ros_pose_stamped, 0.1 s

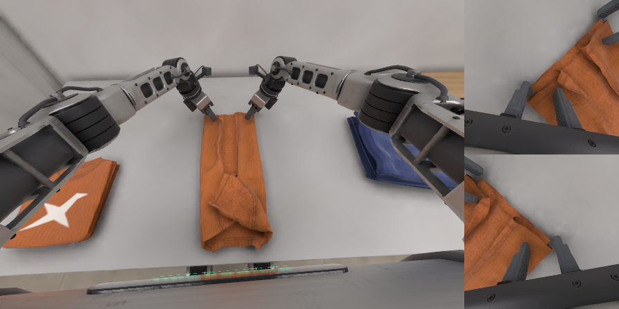R 619 -114 820, 16 35 -92, 79 -60 -9, 38. L 622 44 820, 13 -36 -92, -84 -54 9, 39. Base. Head -4 55. Camera 112 -5 1273, 57 -4 -82, -7 -100 0
right_pose: {position: {x: 0.6194, y: -0.1140, z: 0.8195}, orientation: {x: -0.882, y: -0.428, z: -0.154, w: 0.125}}
right_gripper: {position: 0.0385}
left_pose: {position: {x: 0.6219, y: 0.0441, z: 0.8199}, orientation: {x: 0.864, y: -0.463, z: 0.147, w: 0.130}}
left_gripper: {position: 0.0394}
base: {forward: 0.0000, left: 0.0000, turn_left: 0.000}
head: {pan: -0.069, tilt: 0.959}

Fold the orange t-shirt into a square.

right_pose: {position: {x: 0.6194, y: -0.1140, z: 0.8184}, orientation: {x: -0.882, y: -0.428, z: -0.154, w: 0.125}}
left_pose: {position: {x: 0.6220, y: 0.0442, z: 0.8184}, orientation: {x: 0.864, y: -0.463, z: 0.147, w: 0.130}}
base: {forward: -0.0002, left: 0.0000, turn_left: 0.000}
head: {pan: -0.069, tilt: 0.957}
